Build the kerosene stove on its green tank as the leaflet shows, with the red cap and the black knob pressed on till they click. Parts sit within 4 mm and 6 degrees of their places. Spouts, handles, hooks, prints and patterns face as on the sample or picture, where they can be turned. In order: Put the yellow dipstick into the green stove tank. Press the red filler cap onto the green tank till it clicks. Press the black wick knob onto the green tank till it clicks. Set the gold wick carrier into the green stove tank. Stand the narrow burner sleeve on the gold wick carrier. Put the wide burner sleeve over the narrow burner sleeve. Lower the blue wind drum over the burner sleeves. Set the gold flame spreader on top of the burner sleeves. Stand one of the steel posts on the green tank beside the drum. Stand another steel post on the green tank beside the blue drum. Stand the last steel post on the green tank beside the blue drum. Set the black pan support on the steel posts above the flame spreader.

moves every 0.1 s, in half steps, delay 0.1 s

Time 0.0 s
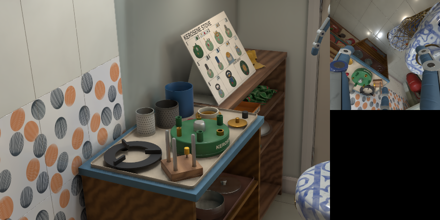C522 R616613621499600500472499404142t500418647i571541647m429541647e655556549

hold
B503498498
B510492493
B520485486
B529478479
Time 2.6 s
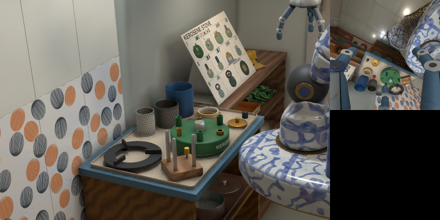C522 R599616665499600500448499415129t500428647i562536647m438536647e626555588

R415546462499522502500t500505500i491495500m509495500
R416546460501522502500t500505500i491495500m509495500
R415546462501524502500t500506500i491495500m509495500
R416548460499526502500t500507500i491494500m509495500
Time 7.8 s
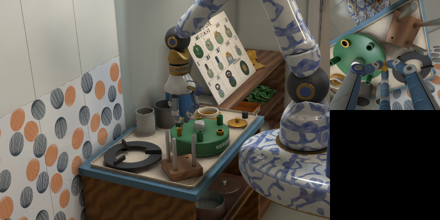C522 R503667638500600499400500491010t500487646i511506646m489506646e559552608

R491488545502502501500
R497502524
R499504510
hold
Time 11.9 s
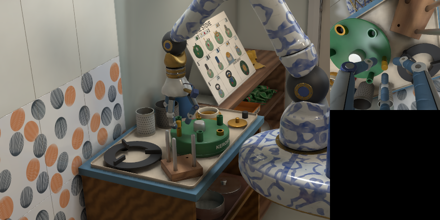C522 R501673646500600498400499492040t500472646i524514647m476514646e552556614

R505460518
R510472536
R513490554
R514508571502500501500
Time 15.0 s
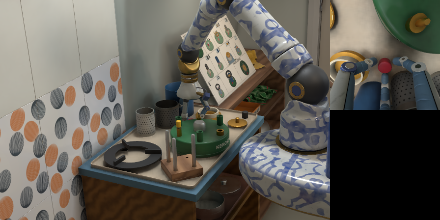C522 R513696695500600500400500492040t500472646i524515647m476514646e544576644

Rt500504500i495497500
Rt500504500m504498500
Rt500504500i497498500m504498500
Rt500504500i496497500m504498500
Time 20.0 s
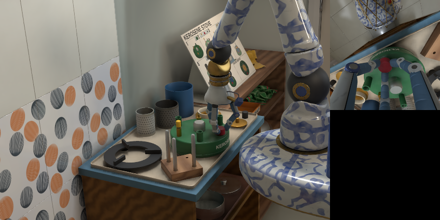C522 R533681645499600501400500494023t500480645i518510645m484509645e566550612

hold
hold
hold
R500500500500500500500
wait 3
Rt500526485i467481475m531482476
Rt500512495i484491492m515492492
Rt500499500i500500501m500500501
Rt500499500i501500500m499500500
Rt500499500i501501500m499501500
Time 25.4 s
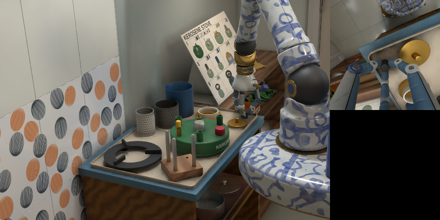C522 R562695705500600501401500486018t500482647i515509648m486508647e567570652

Rt500529482i465480470m533481471
Rt500524486i472483478m527485479
R500498500i472483479m526485480
R495486496t500523487
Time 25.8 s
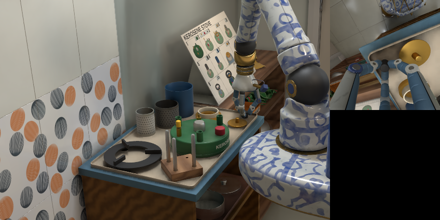C522 R562695705500600501401500486014t500484646i513508646m488507645e567570652

R488472490
R470462476
R449458462
R433460451
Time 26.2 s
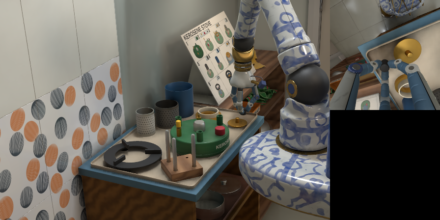C522 R559690702499600501401500486014t500484646i513508646m488507645e567566647

R427462445t500524485i471482477m528483478
R423464443t500523487i473483479m526484480
R421466443t500524485i471482477m528484478
R421468443t500523487i473482479m526485480
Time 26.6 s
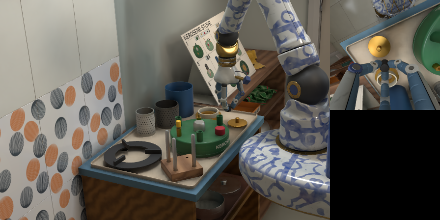C522 R543682691500600501401500486014t500484646i513508646m488507645e562560636

R423470443
R427472445m526484480
R435478453
R453490467
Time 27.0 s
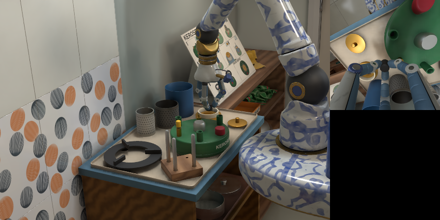C522 R526675678499600501401500486014t500484646i513508646m488507645e559557626

R474500482
R488504492
hold
hold
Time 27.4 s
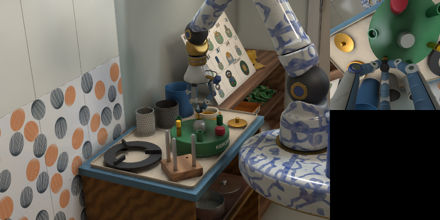C522 R519674673499600500401500486014t500484646i513508646m488507645e557557624

hold
R500502500
R499506502
R498508501
R498510499e490504497
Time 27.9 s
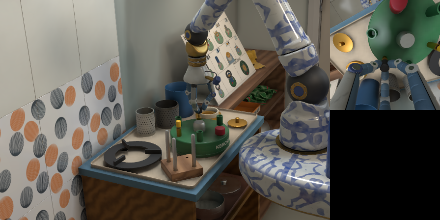C522 R519675673499600500401499486014t500484646i513508646m488507645e556557625

R500510500
R500510500
R502510501
R500510500
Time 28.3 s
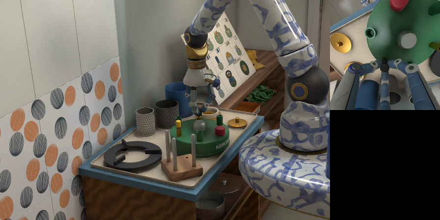C522 R519677673499600500401499486014t500484646i513508646m488507645e554558625

R500510500
R500510500
R500510500
R500512500t500526484i470480475m529482476
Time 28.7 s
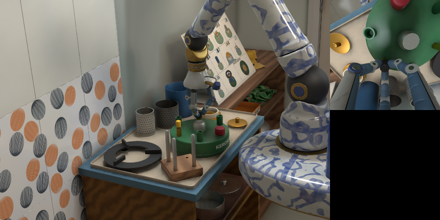C522 R519679674499600501401499486014t500484646i513508646m488507645e554559626

R501516498t500529481i467478471m532480472
R501520498t500531478i464477466m534479467
R501522498t500531479i463479466m535479467
R501526498
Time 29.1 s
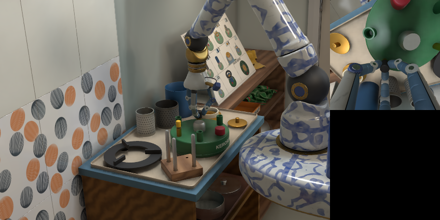C522 R519680674499600501401499486014t500484645i513508645m488507645e553559626

R500500500
hold
hold
hold
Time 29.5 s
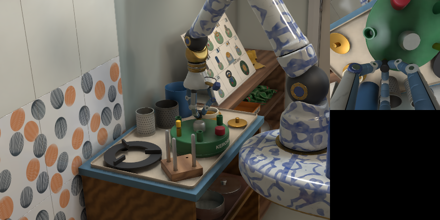C522 R519679674499600500401499486014t500484645i512508645m488507645e554559626

hold
hold
R500500500
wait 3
Rt500519489i475485483m524486483
Rt500503499i495497498m505497498
Rt500499500i501500500m499500500
Rt500499500i501501500m499501500
Rt500499499i501501499m499501499
Rt500498499i501501499m499501499
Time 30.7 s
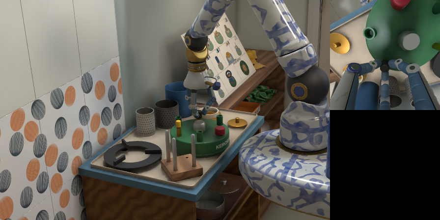C522 R519679674499600500401499486019t500482645i515509646m486509646e554559626

Rt500493500i506503500m493504500
Rt500492501i508504501m491505501
Rt500495501m493503501
Rt500499501i503501501m497501501
R500496500t500500501
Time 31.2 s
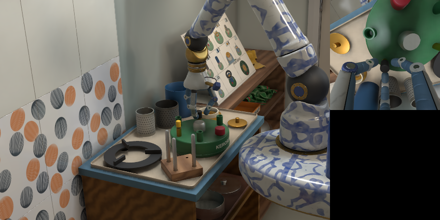C522 R519679674499600500401499486034t500474646i521513646m478513646e554559626

R500488500
R500480500
R500476500
R500480500
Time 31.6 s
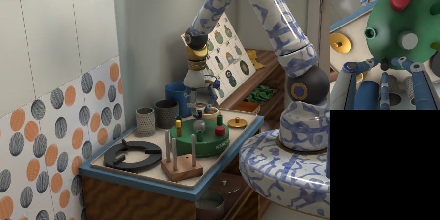C522 R519677673499600500401499486035t500474647i522513647m478513646e555558625

R500488500
hold
hold
hold
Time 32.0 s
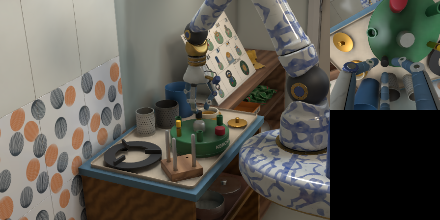C522 R519674674499600500401499486035t500474647i522513647m478513646e556557624

R503490509t500496500i504502500m496502500
R508482523t500490500i509505500m491505500
R515482546500508500500t500485500i513508500m487508500
R519490568500518500500t500483500i515509500m485509500
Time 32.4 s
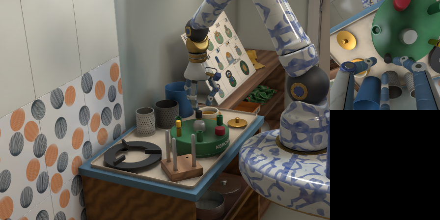C522 R520672677499600500401499487047t500468647i527516647m473515646e557557624

R525498583500524500500t500482500i516509500m484509500
R526504587500526500500t500484500i515508500m485508500
R524512580500526500500m490506500
R522518571502522501500
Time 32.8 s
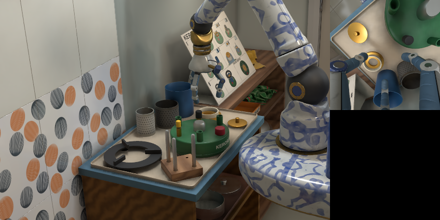C522 R525672695499600500400499505089t500447647i545526647m455526647e555562633

R518528558502512501500
R513536546502506501500
R509546534
R508550523
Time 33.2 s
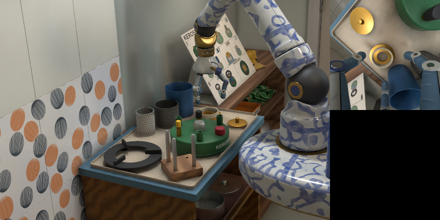C522 R529679707499600500401499514095t500444647i548528647m452528647e553569642

R504546514
R500536506
R499520502
hold
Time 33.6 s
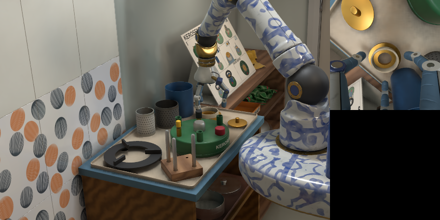C522 R529688709499600501401499514095t500444647i548528647m452528647e551574648

hold
hold
R500510500t500505500i496498500m504497500
R501520498
R500524500t500505500m504498500
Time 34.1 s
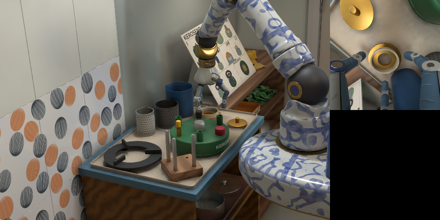C522 R529689709499600501401499514094t500445647i548527647m452528647e551575648

R500520500t500504500i496498500m504498500
R500512500t500504500i496498500m504498500
Rt500504500i496498500m504498500
Rt500505500i496498500m504498500
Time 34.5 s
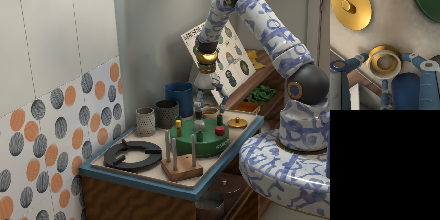C522 R529693709499600501401499513083t500451647i543525647m457525647e550577650

Rt500505500i496498500m504498500
Rt500505500i496497500m504497500
Rt500505500i495497500m504497500
Rt500501500i499499500m501500500
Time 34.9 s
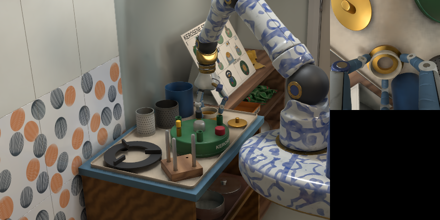C522 R529693709499600501401499514072t500457647i539522647m462522647e550577650

Rt500505499i493496499m507496499
Rt500511498i486492497m514492497
Rt500515496i482489495m518489495
hold
Ri483490495
R500496500t500513497
R500480500
R501458498500498500500
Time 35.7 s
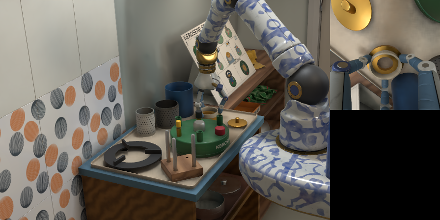C522 R529693709499600501401499514069t500459646i537521647m463521646e550577650

R501430496
R500414494501498498500
R498416487
R495430475498498499500
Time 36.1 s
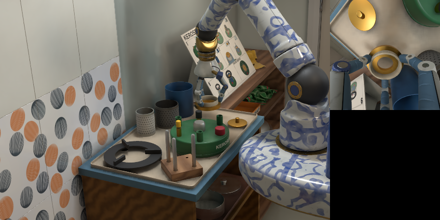C522 R529679709500600501401499512069t500459646i537521647m463521646e553570644

R493448462498496499500
R490466449
R485482431500498500500
R482492415500496500500e507470443
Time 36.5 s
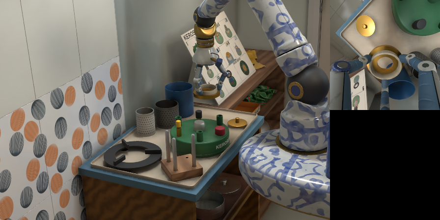C522 R528668701500600501401500510069t500459646i537521647m463521646e556563636

R479496402498496499500e508470440
R477496395498496499500
R478496393498496499500
R480498394498496499500
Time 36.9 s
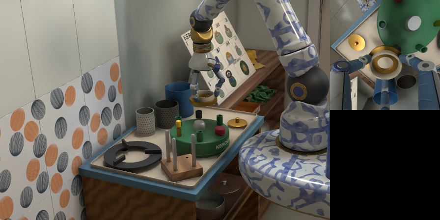C522 R523666680500600501400499508069t500459646i537521647m463521646e559556623

R480502400
R482508415498498499500
R488520442
R493526469
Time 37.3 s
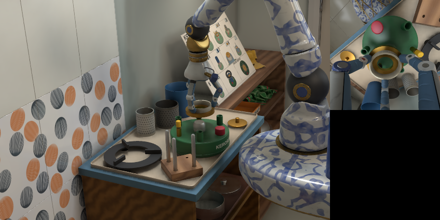C522 R519667659500600501400500506069t500459646i537521647m463521646e563552613

R497516489
R499504498499498502500
hold
hold
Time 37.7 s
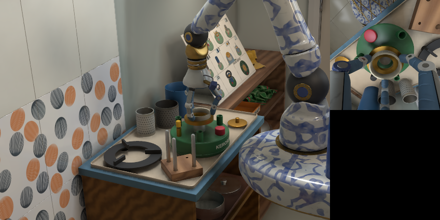C522 R518671655500600501400500505069t500459646i537521647m463521646e562552613

R500500500
R500504500
R502508501
R502510501
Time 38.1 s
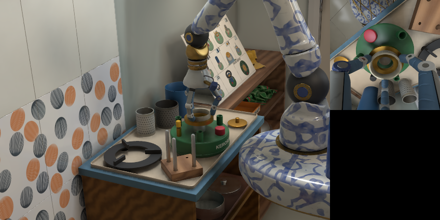C522 R518671655499600500400499505069t500459646i537521647m463521646e561552613

R500510500
R500510500
R500510500
R500510500
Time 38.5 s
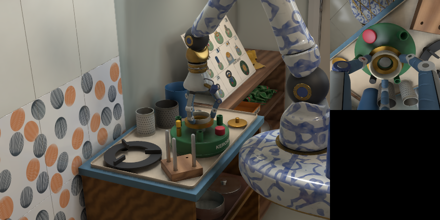C522 R518674655499600500400499505069t500459646i537521647m463521646e560553614

R500510500
R500510500
R500510500
R500510500i483491495m518490495
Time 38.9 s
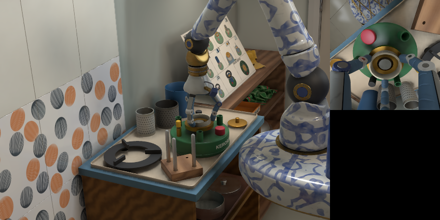C522 R518676655499600500400499505069t500459646i537521647m463521646e559554615

R500510500
R500510500
R500510500
R500510500
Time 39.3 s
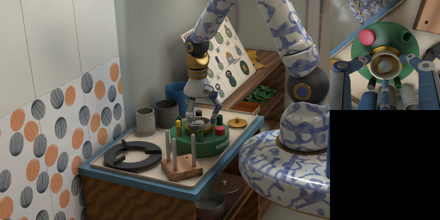C522 R518679655499600500400499505069t500459646i537522646m463521646e557554616

R500508500
R500504500
R501502498
hold
hold
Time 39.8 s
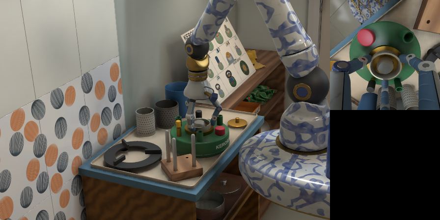C522 R518680655499600501400499505069t500459646i537522646m463521646e556555616

Rt500510498i487493497m513493497
Rt500503499i496498499m505497499
Rt500499500i501500500m499500500
Rt500499500i501500500m499500500
Rt500498500i501501500m499501500
Rt500498500i502501500m498501500
Rt500494500i505503500m495503500
Rt500494500
Ri503502500m497502500
